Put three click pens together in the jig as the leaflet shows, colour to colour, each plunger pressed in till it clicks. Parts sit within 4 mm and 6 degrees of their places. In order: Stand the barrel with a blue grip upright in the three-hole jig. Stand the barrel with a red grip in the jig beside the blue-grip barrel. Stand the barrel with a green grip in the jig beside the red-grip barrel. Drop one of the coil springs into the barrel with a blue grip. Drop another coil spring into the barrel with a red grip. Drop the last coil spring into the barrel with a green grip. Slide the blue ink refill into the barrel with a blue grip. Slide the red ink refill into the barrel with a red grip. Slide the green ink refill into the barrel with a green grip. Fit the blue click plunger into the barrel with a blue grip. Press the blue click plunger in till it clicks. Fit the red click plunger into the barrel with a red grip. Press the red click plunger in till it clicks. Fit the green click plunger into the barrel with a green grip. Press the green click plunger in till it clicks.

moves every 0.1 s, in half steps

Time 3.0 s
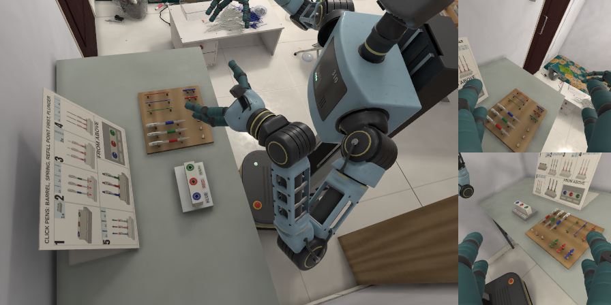C562 R519648454471541413411522540111t519434631i519566631m481566631r481434631e598667498 L508617350439530574566468568111t519566631i519434631m481434631r481566631e567665276

R502498499 L502500499
B501501505
B503503519
B506505537
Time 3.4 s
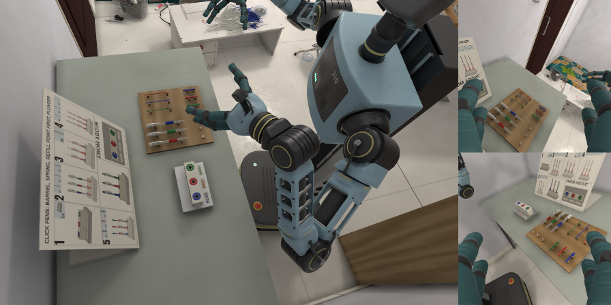C562 R515648450475540412410523536111t519434631i519566631m481566631r481434631e595667497 L509617346436530571564468570111t519566631i519434631m481434631r481566631e569665275

B509507552
B510509560
B510509561
B509508556
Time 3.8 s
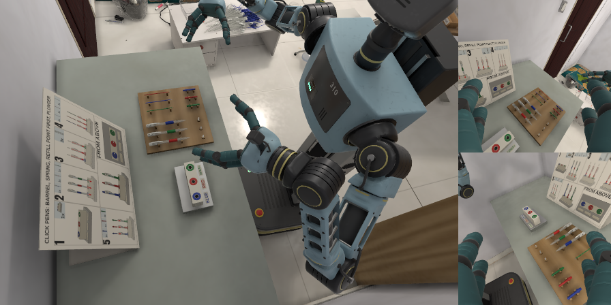C562 R500648427491541409405523520111t519434631i519566631m481566631r481434631e572667488 L513618322425530559550468580111t519566631i519434631m481434631r481566631e584665265

B507506545
B505504528
hold
hold
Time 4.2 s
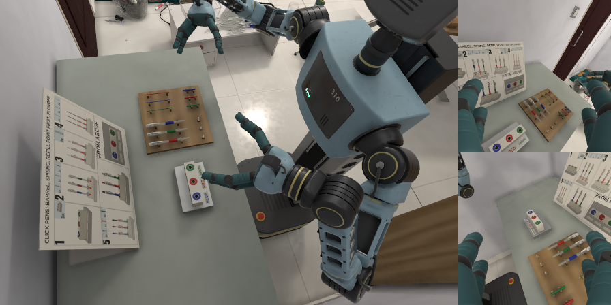C562 R496648417497541409403523513111t519434631i519566631m481566631r481434631e560667482 L516618314421530554545468584111t519566631i519434631m481434631r481566631e593665260

hold
R503500501 L503498501
hold
hold
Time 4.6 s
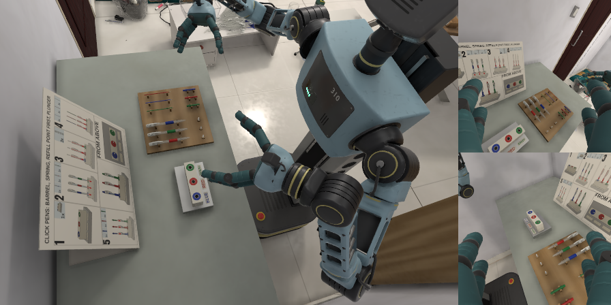C562 R496648417497541409404523513111t519434631i519566631m481566631r481434631e561667482 L516617314421530554545468584111t519566631i519434631m481434631r481566631e593665260

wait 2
R503500501 L503500501
R502510499e500510500 L502510499e500512500
R502526499e498526501 L502526499e500528500
R502544499e500544500 L502544499e501544502
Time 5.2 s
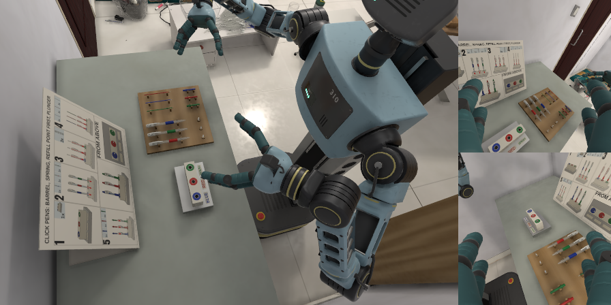C562 R496651417497541409404523513111t519434631i519566631m481566631r481434631e561669482 L516620314421530554545468584111t519566631i519434631m481434631r481566631e593667260

R502558499e504554498 L502558499e506558503
R503560501e504556498 L503560501e508558503
R503554501e502554499 L504556500e504554500
R503554501e500554500 L504554500e503554501
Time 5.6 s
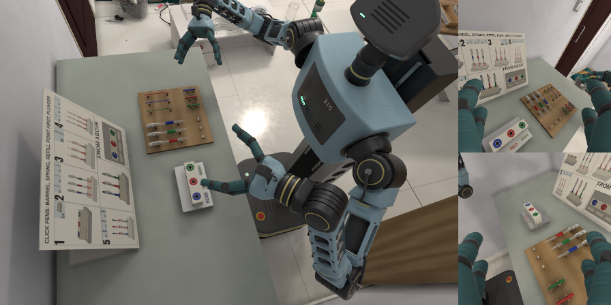C562 R496661418497541409403523513111t519434631i519566631m481566631r481434631e561678481 L516630315421530554545468584111t519566631i519434631m481434631r481566631e594676261

R502552499e498552501 L502552499e500552500
R502550499e498552501 L502550499e498552501
R502546499e498550501 L502548499e496550500
R502538499e495546503 L502538499e491544496
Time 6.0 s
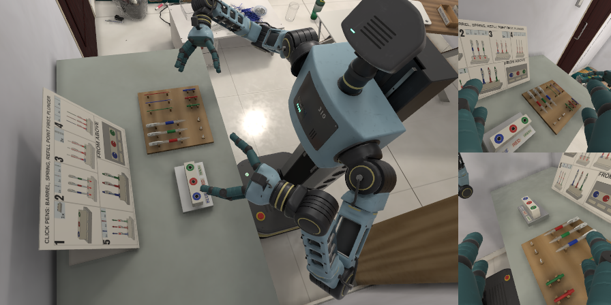C562 R496670417497541409404523513111t519434631i519566631m481566631r481434631e561687481 L516639314421530554545468584111t519566631i519434631m481434631r481566631e594685261

R502524499e495532503 L502524499e491528496
hold
hold
hold
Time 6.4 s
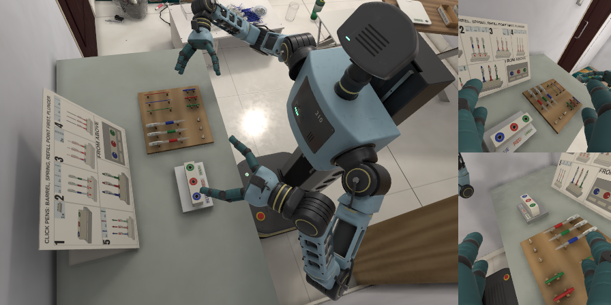C562 R496672417497541409403523513111t519434631i519566631m481566631r481434631e561691482 L516641314421530554545468584111t519566631i519434631m481434631r481566631e593689260

R496502493502502499500t500503500i500497500m500497500r500503500 L505500493
R487506484505504497500t500512500i500488500m500488500r500512500 L507500483
R475512470515514490500 L510500468
R466518457528524484500t500511500i500489500m500489500r500511500 L514500452
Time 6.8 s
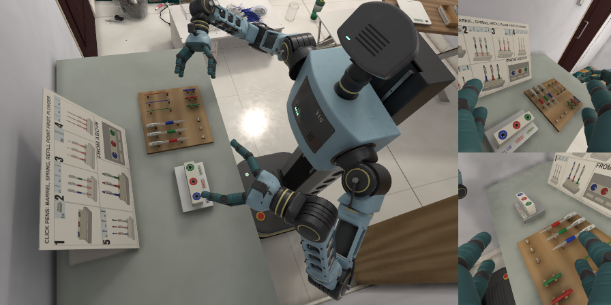C562 R493674414495546411405525519094t519445631i519556632m481556632r481444632e559689483 L517641311421530554545468583111t519566631i519434631m481434631r481566631e594689260

R457524443541536474500t500511499i500490499m500490499r500510499 L519500436
R453530434551544469500t500511500i500489500m500489500r500511500e439372538 L522500425
R454534441553548468500t500511500i500489500m500489500r500511500e421386514 L522500425
R455534451551548472500t500512500i500488500m500488500r500512500e411442476 L520500429
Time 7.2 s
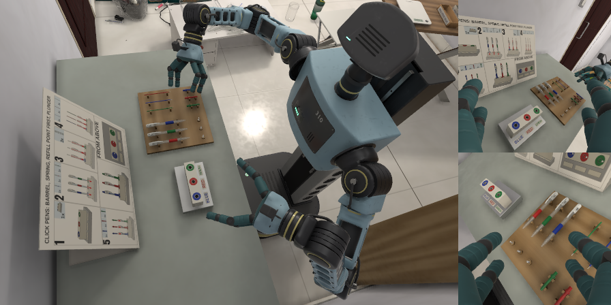C562 R485680403487571431418531548070t519458631i519544631m481544631r481456631e548672487 L520641299421530554545468583111t519566631i519434631m481434631r481566631e599691261

R455532456547548473500t500512500i500489500m500489500r500511500e398498438 L519500432
R450536447551550469500t500512500i500489500m500489500r500511500 L521500426
R446544435559554465500t500512500i500488500m500488500r500512500 L522500417
R444548427565556464500t500512500i500488500m500488500r500512500e370492349 L524500411
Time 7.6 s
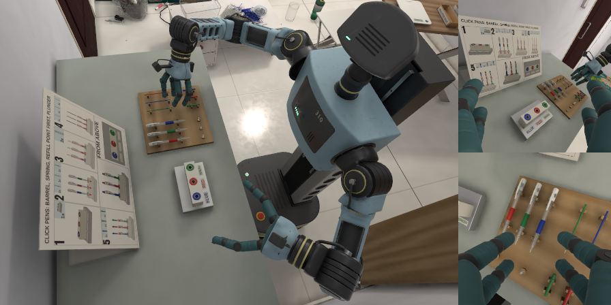C562 R477688395487591461443525578043t519472631i519531631m481531631r481469631e529673472 L524641286421530554545468583111t519566631i519434631m481434631r481566631e602693261

R448550430566554466500t500512500i500488500m500488500r500512500e390462352 L523500414e505498497
R456548442559548470500t500505500i500488500m500488500r500512500e416446372 L521500424e503496496
R466546457547538478500t500505500i500494500m500494500r500506500e442446397 L519498436
R477540473531526486500t500501500e467462432 L516498453
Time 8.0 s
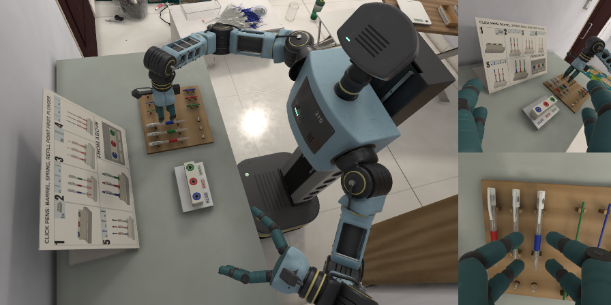C562 R469697386499600495468505595023t519481631i519520631m481520631r481480631e514666449 L527642273421529554545468583111t519566631i519434631m481434631r481566631e603692260

R486532487518514495500t500506499i500494498m500494498r500506498e482476460 L511498469
R495520494t500501500i500498500m500498500r500502500 L506498486
R499510498503504501500i500498500m500498500r500502500
L503498501
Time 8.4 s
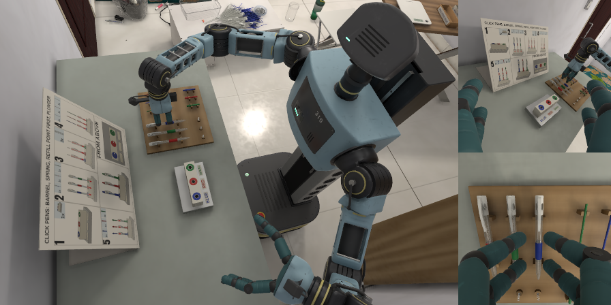C562 R468700384500600500473500596018t519483631i519518631m481518631r481482631e512663445 L528641270421530554545468583111t519566631i519434631m481434631r481566631e604691260

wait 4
R502498504 L502498504
hold
hold
L504498503
hold
hold
hold
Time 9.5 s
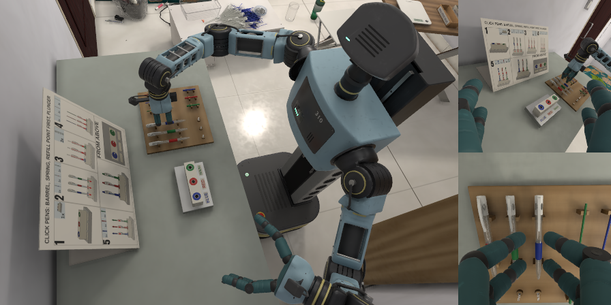C562 R468700384500600500473500596019t519483631i519518631m481518631r481482631e512663445 L529641270421530554545468584111t519566631i519434631m481434631r481566631e604691260

R501508506
R498520510
R499532512
R500540509
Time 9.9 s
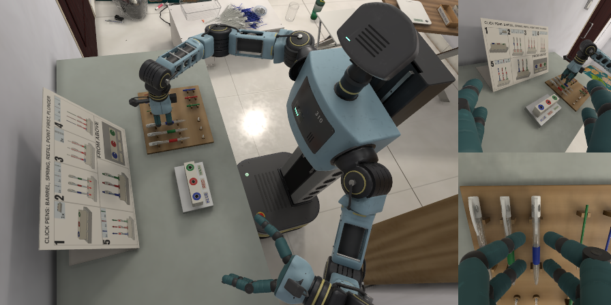C562 R468704386500600500473500596019t519483631i519518631m481518631r481482631e513664446 L529641270421530554545468584111t519566631i519434631m481434631r481566631e604692260

R501540506
R501536502498498501500
R501522502
hold
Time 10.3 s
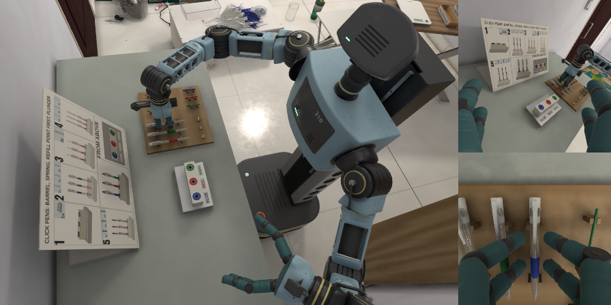C562 R468710386500600500472500596019t519483631i519518631m481518631r481482631e513667447 L529641270421530554545468584111t519566631i519434631m481434631r481566631e604692260

hold
hold
Rt500505500i500495500m500495500r500505500
hold
Rt500505500i500495500m500495500r500505500
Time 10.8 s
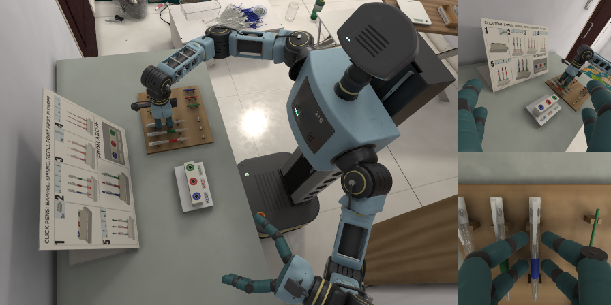C562 R468710386500600500472500596011t519487631i519514631m481514631r481486631e513667447 L529641270421530554545468584111t519566631i519434631m481434631r481566631e604692260

Rt500506500i500494500m500494500r500505500
Rt500505500i500495500m500495500r500505500
Rt500501500i500499500m500494500r500506500
Rt500503498i500495498m500496498r500504498
Rt500506497i500490496m500491496r500508496
